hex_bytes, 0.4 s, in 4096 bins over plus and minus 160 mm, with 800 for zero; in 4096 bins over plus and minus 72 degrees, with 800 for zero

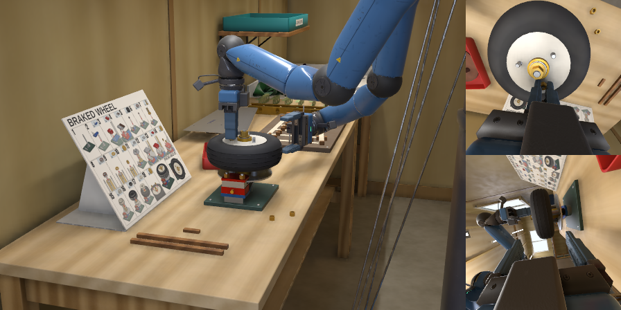R 157 427 1706, -59 0 -80, 0 100 0, 88. L -6 378 1527, -1 100 0, -21 0 -98, 12. Camera 556, 0 28 96, 100 1 0

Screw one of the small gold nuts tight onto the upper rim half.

7FE80080180080080010F7FD8057FF8047F7801B65
